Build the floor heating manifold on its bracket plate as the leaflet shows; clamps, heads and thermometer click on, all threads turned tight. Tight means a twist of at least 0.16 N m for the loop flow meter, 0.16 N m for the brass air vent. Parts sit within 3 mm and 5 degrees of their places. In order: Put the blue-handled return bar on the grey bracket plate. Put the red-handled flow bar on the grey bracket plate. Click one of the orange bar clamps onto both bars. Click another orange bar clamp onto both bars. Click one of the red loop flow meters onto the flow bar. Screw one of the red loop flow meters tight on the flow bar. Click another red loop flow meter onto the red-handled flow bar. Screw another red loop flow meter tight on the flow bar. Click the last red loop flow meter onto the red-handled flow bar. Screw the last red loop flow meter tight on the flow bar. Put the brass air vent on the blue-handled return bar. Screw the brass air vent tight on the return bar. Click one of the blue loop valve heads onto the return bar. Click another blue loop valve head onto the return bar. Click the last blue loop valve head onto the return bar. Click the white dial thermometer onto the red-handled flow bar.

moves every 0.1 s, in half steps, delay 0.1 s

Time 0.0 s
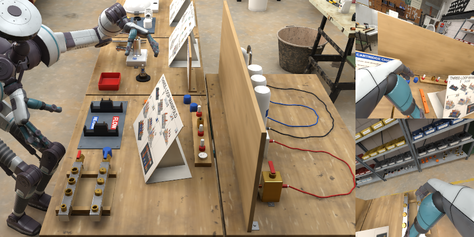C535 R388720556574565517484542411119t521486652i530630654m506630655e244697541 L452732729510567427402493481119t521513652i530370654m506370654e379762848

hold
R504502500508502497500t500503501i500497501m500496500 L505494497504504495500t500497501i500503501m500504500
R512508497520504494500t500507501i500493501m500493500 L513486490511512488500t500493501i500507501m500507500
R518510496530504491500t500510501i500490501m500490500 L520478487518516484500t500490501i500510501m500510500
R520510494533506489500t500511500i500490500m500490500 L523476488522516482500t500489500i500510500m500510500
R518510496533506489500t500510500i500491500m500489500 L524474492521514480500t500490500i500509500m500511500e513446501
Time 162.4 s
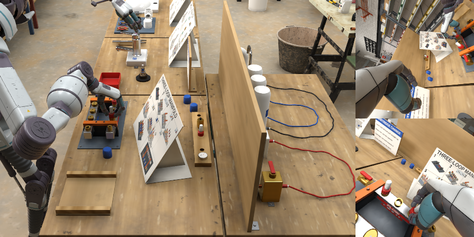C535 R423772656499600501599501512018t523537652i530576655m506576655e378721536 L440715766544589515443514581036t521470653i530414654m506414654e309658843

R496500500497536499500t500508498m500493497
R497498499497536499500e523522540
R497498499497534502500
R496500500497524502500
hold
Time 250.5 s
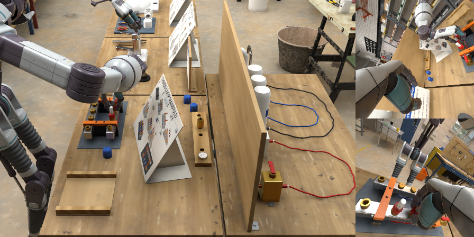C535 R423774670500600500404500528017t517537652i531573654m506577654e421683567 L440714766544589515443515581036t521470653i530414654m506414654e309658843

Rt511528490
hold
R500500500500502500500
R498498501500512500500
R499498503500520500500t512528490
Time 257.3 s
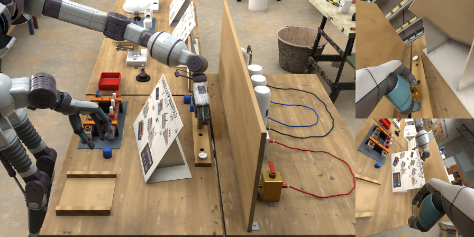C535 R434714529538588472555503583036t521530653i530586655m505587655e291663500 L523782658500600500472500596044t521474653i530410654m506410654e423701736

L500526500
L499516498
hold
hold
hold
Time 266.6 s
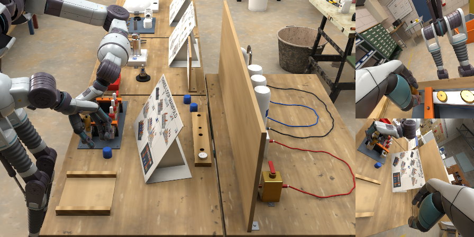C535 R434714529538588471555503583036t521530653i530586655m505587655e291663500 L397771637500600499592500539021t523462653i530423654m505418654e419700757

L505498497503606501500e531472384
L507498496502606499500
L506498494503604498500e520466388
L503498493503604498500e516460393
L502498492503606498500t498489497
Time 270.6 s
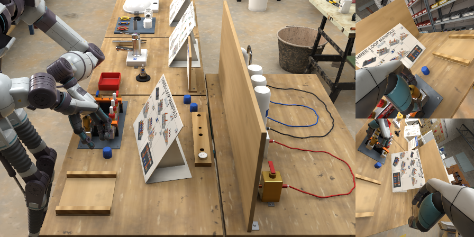C535 R434714528538588472555503583036t521530653i530586655m505587655e291663500 L397771634498600498403499526044t522474653i530410654m506409654e383751754

hold
hold
hold
hold
Lt499497500i500502500m500503500
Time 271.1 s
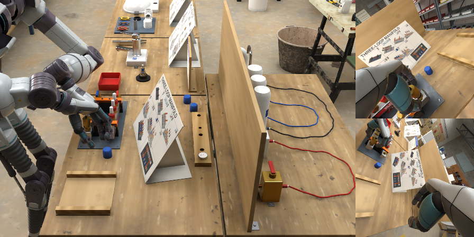C535 R434714529538588472555503583036t521530653i530586655m505587655e291663500 L397771634500600500402500521044t522474653i530410654m506409654e382753749

Lt499496500i500504500m500505500
Lt500496500m500505500
Lt500496500i500504500m500505500
Lt500497500i500503500m500505500
Lt500497500i500503500m500505500
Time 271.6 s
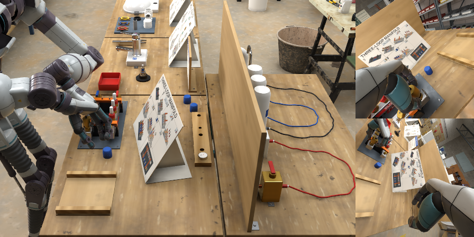C535 R434714529538588472555503583036t521530653i530586655m505587655e291663500 L397771634500600500402500521033t521469653i530415654m506416654e382753749

Lt500496500i500503500m500505500
Lt500496500i500503500m500505500
Lt500496500i500504500m500500499
Lt500501500m500499499
Lt500498499i500499500m500502499
Lt500494498i500502499m500505499
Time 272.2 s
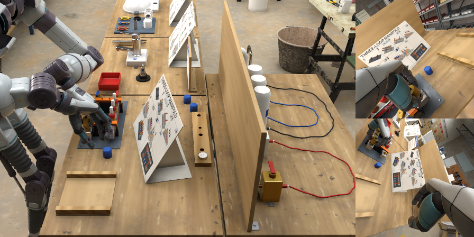C535 R434714529538588472555503583036t521530653i530586655m505587655e291663500 L397771634500600500402500521027t522466653i530419655m506419654e382753749

Lt500491498i500504499
hold
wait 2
L501500502500544500500t500493499
L499500503500588500500e545426602
L500500504498606501500
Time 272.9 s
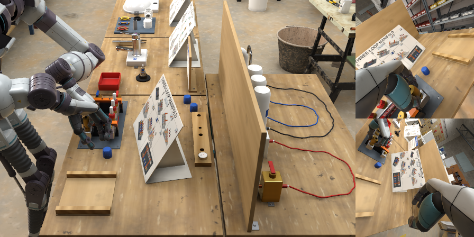C535 R434714528538588472555503584036t521530653i530586655m505587655e291663500 L397771634500600501409500542024t522465653i530420654m505421654e383751753

L500500504498608504500t500491498i500504499m501504499
L500500504498606504500t500490498i500505499e556390578
L502500503498602504500i499506498
L504500502498594504500m500505498
L503500501498584504500
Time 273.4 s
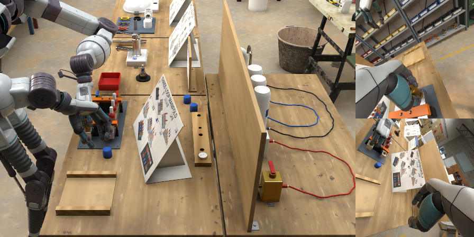C535 R434714528538588472555503583036t521530653i530586655m505587655e291663500 L397771635501600501482499598023t523464653i530419654m506421655e399724774

L503498501498580504500t499490497
L503498501498580504500
L504498500499580503500
L504498500501584502500
L503498498501590502500
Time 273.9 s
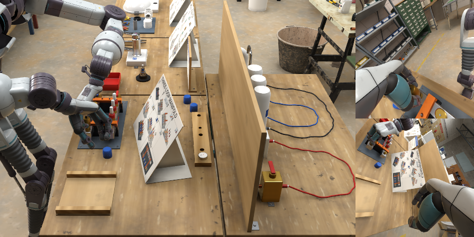C535 R434714529538588471555503583036t521530653i530586655m505587655e291663500 L397771636501600500554500584023t522464653i529419654m505421654e412705769

L502498499501594502500
L501498497503602501500
L501498497503608501500e536480383
L502498496503610501500
L501498494504610500500e528468379
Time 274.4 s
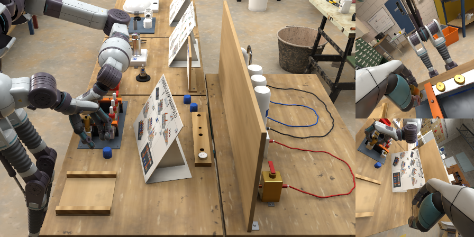C535 R434714529538588471555503583036t521530653i530586655m505587655e291663500 L398771636500600498600500509023t522464653i529419654m505421654e421702747

L500498496503610498500
L500498496503610498500e517460391
L497500495503610498500
L497498495503600498500e500492425
L498498497503560498500t498491497m501504499
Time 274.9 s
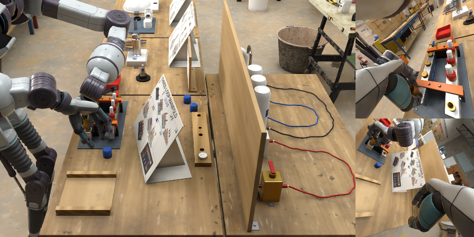C535 R434714528538588472555503583036t521530653i530586655m505587655e291663500 L398771635499600499561500421023t522464653i529419654m505421654e426693719

Le497510483
L499498498502504499500
hold
hold
hold
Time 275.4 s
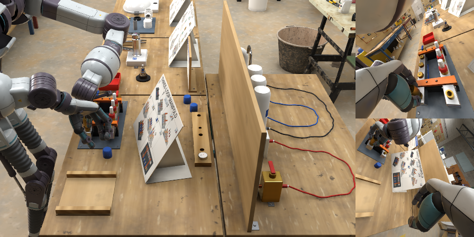C535 R434714529538588472555503583036t521530653i530586655m505587655e291663500 L398771635499600500547500412024t522464652i529419654m506421654e425695714

Lt498491498i500506499
L500498500500498500500t499496499i500503499m500502499
L500498500500496500500t500501500i499500500m499500500
L499498498499494498500i500499500m500499500
L499500498499494498500i500499500
L500500500500496500500t500501500i500499500m501499500e503492501
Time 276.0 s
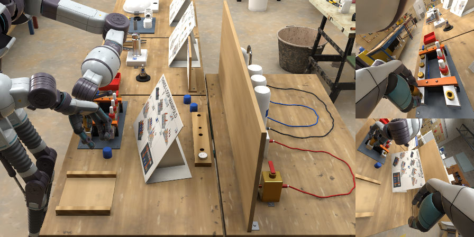C535 R434714529538588472555503583036t521530653i530586655m505587655e291663500 L398771635500600500549500413026t522466653i529418654m505420655e425695715

L500500500500488500500t500502500i500499500m500498500e507476503
L500500500500452500500t500506500i500494500m500494500e507484526
L499500503498416501500t500508501i500491500m500490500
L501500506499402503500i500492500m500493500e494530584
L501498506498400501500i500497500e482546596
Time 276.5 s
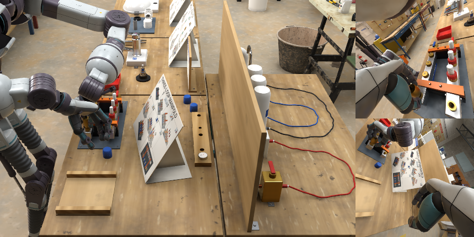C535 R433715528538588472555503583036t521530653i530586655m505587655e291663500 L398771635501600500575500434038t522471653i530412654m505413655e426694720

L499498506498398501500i500501500
L496502505497396502500
L499500503497394502500e469530616
L497500502498392501500
L497500502498396501500
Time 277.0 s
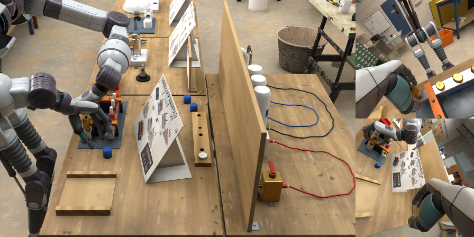C535 R434714529538588472555503584036t521530653i530586655m505587655e291663500 L398771636500600501597499523044t522474654i530410654m505410655e420704747

L497500502496402500500
L498500501496410500500e461512585
L498500501496416500500
L497500499497418499500
L496502500497420499500
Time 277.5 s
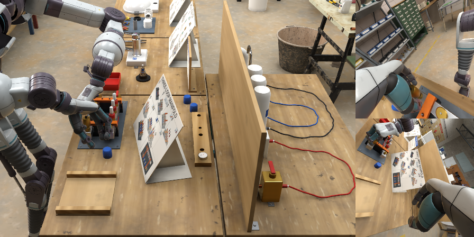C535 R434714529539588472555503584036t521530653i530586655m505587655e291663500 L397771636500600501545499589044t522475654i530410654m505410655e411708769

L497498499496422498500
L499500498496420498500
L499502498499412498500
L499500498501404497500
L500500496501398497500
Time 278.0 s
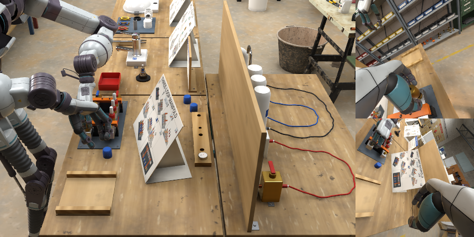C535 R434714529538588472555503584036t521530653i530586655m505587655e291663500 L397771635498600500471499596044t522475654i530410654m505410655e398724775

L500500496500394496500
L501500497502392496500e448600398
L501500497502396496500
L501500497504432495500
L499500498504472495500
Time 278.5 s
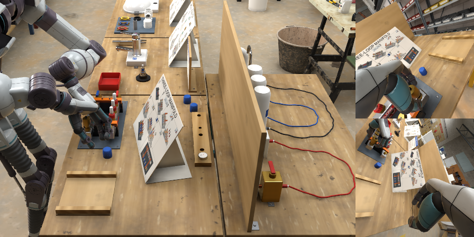C535 R434714529538588472555503583036t521530653i530586655m505587655e291663500 L397771634498600498405499532044t522474654i530410654m505410655e383751754

hold
hold
hold
hold
Lt500496500i500502501m500504500
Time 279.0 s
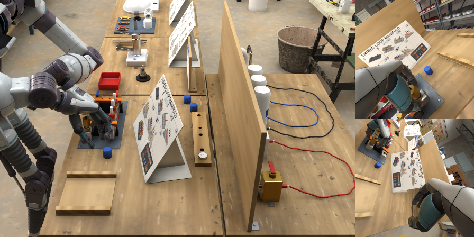C535 R434714529538588472555503583036t521530653i530586655m505587655e291663500 L397771634500600499402500521044t522474654i530410654m505410655e381753749

Lt500494500i500504501m500506500
Lt499494500i500505500
Lt499495500i500507500m500506500
Lt500495500i500507500m500506500
Lt500495500i500506500m500506500
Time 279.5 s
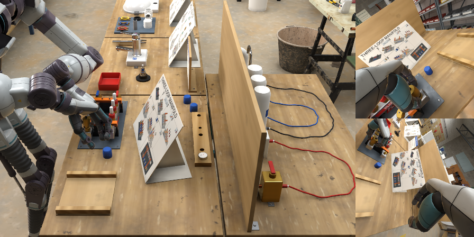C535 R434714529538588472555503584036t521530653i530586655m505587655e291663500 L397771634500600500402500521032t521468654i530415655m505416655e381753749

Lt500495500i500507500m500506500
Lt500497499i500504499m500501499
Lt501493498i500506498m501502498
Lt501488497i500508497m501503498
L498500501500520500500t501491498i500506498m500503499
L498500501501562502500e534448573
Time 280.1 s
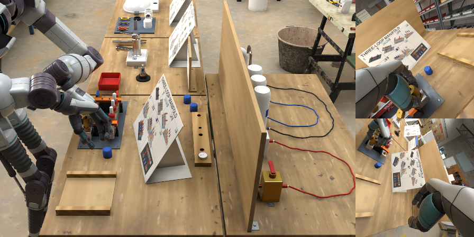C535 R434714529538588472555503583036t521530653i530586655m505587655e291663500 L397771634500600500402500521024t521465653i530421655m506421654e381753749

L499500503501596502500t501491498i500507498
L499498506498608501500t501490497m501504499e554400610
L499498506497608502500t500488497i500508498
L500498504498604504500t500489497
L500498504498598504500e561388542
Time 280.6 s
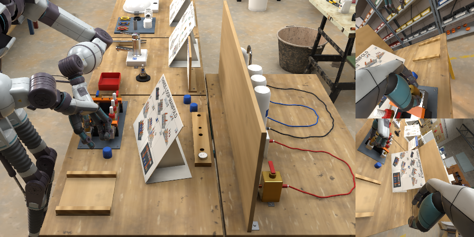C535 R434714529538588472555503583036t521530653i530586655m505587655e291663500 L397771635501600502446499584023t522464653i530420655m506420655e394733770

L502498503498590504500m500505498
L502498503498584504500
L504498502499580506500
L504496502500578504500
L503496501499578503500
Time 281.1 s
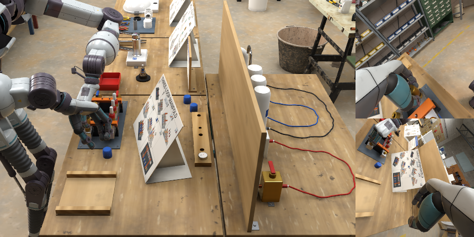C535 R434714529538588472555503583036t521530653i530586655m505587655e291663500 L397772636501600500525500597023t522464653i531421655m506421654e409708773

L503498501501584502500
L503498501501590502500
L503498498501596502500
L503498498503602501500
L503498498503608501500e535478382
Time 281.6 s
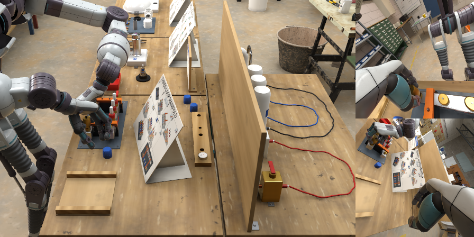C535 R434714529538588471555503583036t521530653i530586655m505587655e291663500 L397772636500600499587501550023t522464653i531421655m505421654e418703757

L502498496503610501500
L502498496503610498500e526466380
L501498494503610498500
L501498494503610498500e517458391
L499498494503610498500e509468405
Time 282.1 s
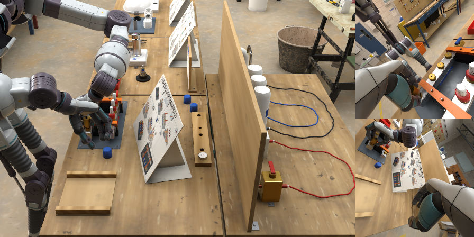C535 R434714529538588471555503583036t521530653i530586655m505587655e291663500 L398772636499600499589500455023t522464653i531421655m506421654e425697728

L499498494503590498500e497500436
L500498496502548499500
hold
L499498498501502497500
L499498498t500493498i499505498m501503499
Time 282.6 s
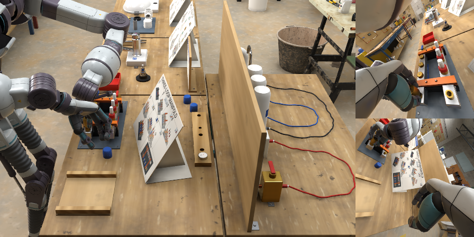C535 R434714528538588472555503583036t521530653i530586655m505587655e291663500 L398772635499600500547500412023t522464653i531421655m506421654e426695715

hold
hold
L500498500500498500500t500494499i499505499m500502499
L500498500500496500500t500498500i500502500m500501500
L500498500500494500500t500501500i501500500m499500500
